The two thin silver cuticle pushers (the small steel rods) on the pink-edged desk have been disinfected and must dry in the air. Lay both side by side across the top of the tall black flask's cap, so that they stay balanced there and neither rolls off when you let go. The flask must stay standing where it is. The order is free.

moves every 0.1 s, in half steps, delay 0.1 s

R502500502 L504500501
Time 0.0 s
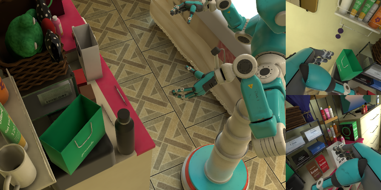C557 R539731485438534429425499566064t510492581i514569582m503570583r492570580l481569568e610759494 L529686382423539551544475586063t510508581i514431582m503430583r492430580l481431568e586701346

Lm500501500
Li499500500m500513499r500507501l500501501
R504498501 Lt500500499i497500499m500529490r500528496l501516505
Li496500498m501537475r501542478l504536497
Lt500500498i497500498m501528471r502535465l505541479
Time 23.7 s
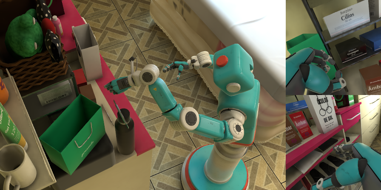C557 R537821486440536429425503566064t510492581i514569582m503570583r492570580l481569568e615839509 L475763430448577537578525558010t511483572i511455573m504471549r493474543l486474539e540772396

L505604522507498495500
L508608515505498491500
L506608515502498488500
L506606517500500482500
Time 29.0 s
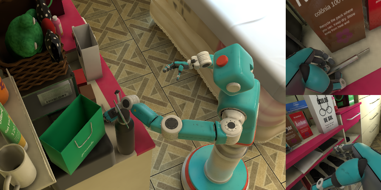C557 R537821485440536429425503566064t510492581i514569582m503570583r492570580l481569568e615839509 L467836440477591533582500557005t511479572i511458573m504471549r493474543l486474539e534801407

L506502497i500504500
Li500504500
Lt500504500i501504500
L504502498t500502500i500501500
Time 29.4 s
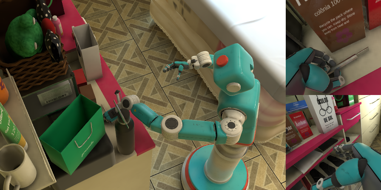C557 R537821486440536429425503566064t510492581i514569582m503570583r492570580l481569568e615839509 L467836440477591533582500557001t512478572i512462573m505471549r493474543l486474539e534801406

Lt500498499i500502499m500500499r500499499l500500499
Lm500500498r500500498l500500498
Lt500496499i500503499
Lm500500498r500500498
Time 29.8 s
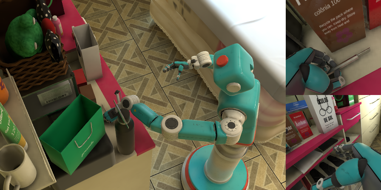C557 R537821485440536429425503566064t510492581i514569582m503570583r492570580l481569568e615839509 L467837440477591533582500557001t512478571i512463572m505471547r494473542l486474538e534801407

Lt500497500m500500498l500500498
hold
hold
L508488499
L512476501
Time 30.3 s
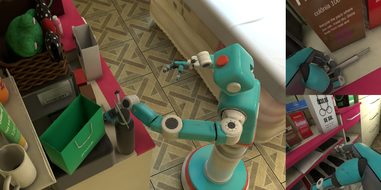C557 R537821485440536429425503566064t510492581i514569582m503570583r492570580l481569568e615839509 L467837440477591533582500557001t512478571i512463572m505471545r494473540l486474536e534801406

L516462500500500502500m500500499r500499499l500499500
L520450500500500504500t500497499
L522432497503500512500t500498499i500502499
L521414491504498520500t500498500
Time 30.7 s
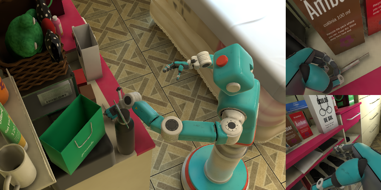C557 R537821485440536429425503566064t510492581i514569582m503570583r492570580l481569568e615839509 L469828440475591534582501557000t512475571i512465572m505471544r494473540l486473536e533797401

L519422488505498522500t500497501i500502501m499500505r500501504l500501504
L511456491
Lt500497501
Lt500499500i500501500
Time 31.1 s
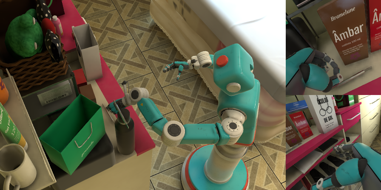C557 R537821485440536429425503566064t510492581i514569582m503570583r492570580l481569568e615839509 L472816439465587536581509558000t511474572i512466573m504471548r494473543l486474539e534793396

Lt501496498i501504498m500500499r500500499l500500499
L502504498t500498498i500502498r500500499
L500514498500502496500t500504499i500495499m501500500r499500500
L496530500499506492500t499510500i498489500m500500501r500500501l501500500
